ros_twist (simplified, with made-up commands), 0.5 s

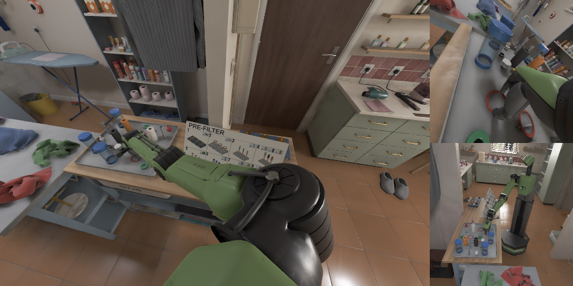R 746 -125 23, 0 0 -100, 100 6 0, 26, tips 15 17 124, 15 73 125, 6 45 63, -10 42 56. Base. Head -49 48. Camera 102 -59 664, 44 -50 -75, -75 -66 0

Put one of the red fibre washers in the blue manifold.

twist: {linear: {x: -0.029, y: -0.089, z: 0.162}, angular: {x: 0.02, y: 0.15, z: -0.23}}
gripper: {position: 0.011}
thumb: {thumb_x: 0.000, thumb_y: 0.000, thumb_z: 0.000}
index: {index_x: 0.000, index_y: 0.000, index_z: 0.000}
middle: {middle_x: 0.000, middle_y: 0.000, middle_z: 0.000}
ring: {ring_x: 0.000, ring_y: 0.000, ring_z: 0.000}
cmd_vel: {linear: {x: 0.000, y: 0.000}, angular: {z: 0.000}}
head: {pan: 0.00, tilt: 0.00}
